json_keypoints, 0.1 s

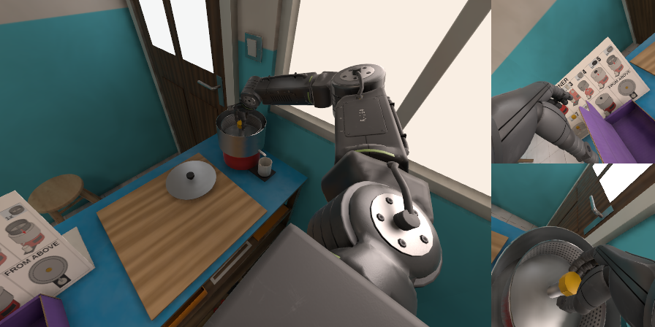R 565 -524 198, -2 0 -100, 90 -43 -2, 39, tips 13 14 104, 18 66 105, 3 66 106, -11 66 103, -23 67 92. L 451 346 364, 0 0 -100, -100 0 0, 81, tips 13 10 103, 18 -89 104, 3 -90 105, -11 -90 102, -24 -88 86. Base. Head -47 47. Camera 107 -58 666, 46 -50 -73, -73 -68 0
{"right": {"points": [568.1, -524.2, 317.7, 538.5, -510.9, 198.4, 592.1, -536.4, 197.1], "thumb": [12.8, 13.9, 104.3], "index": [18.2, 66.1, 104.9], "middle": [3.4, 65.6, 105.7], "ring": [-10.8, 65.7, 102.5], "little": [-23.0, 67.2, 91.9]}, "left": {"points": [451.0, 346.1, 483.7, 400.4, 346.0, 363.9, 500.9, 346.0, 363.6], "thumb": [12.6, 10.4, 103.3], "index": [17.7, -89.1, 104.2], "middle": [3.3, -89.6, 105.2], "ring": [-10.5, -90.1, 102.1], "little": [-23.7, -87.9, 85.7]}, "base": [0.0, 0.0, 0.000], "head": [-0.821, 0.820]}

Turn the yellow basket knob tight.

{"right": {"points": [565.9, -525.8, 318.9, 535.5, -527.0, 199.1, 594.7, -523.9, 198.7], "thumb": [12.8, 14.0, 104.3], "index": [18.1, 65.0, 105.2], "middle": [3.4, 65.7, 105.7], "ring": [-10.8, 65.8, 102.5], "little": [-23.0, 67.4, 91.9]}, "left": {"points": [450.9, 345.8, 483.9, 400.4, 345.7, 363.9, 501.0, 345.7, 363.8]}}
